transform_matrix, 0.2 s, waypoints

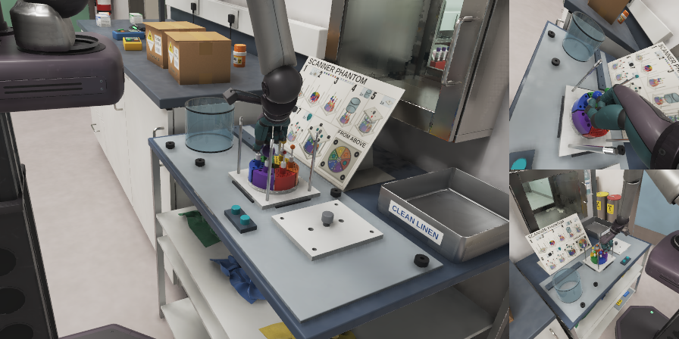R 473 16 895, 0 0 -100, 37 93 0, 0, tips 35 65 102, 21 42 64, 6 41 63, -10 38 59, -22 38 55. Base. Camera 48 -814 1317, 39 81 -44, 91 -41 6
matrix: -0.927 0.374 -0.004 0.473 0.374 0.927 -0.002 0.016 0.003 -0.003 -1.000 0.895; gripper: 0.000; thumb: 0.035 0.065 0.102; index: 0.021 0.042 0.064; middle: 0.006 0.041 0.063; ring: -0.010 0.038 0.059; little: -0.022 0.038 0.055
base: 0.000 0.000 0.000

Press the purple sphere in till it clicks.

matrix: -0.927 0.375 -0.009 0.471 0.375 0.927 -0.007 0.014 0.005 -0.010 -1.000 0.879; thumb: 0.035 0.066 0.101; middle: 0.006 0.040 0.064; ring: -0.010 0.037 0.058
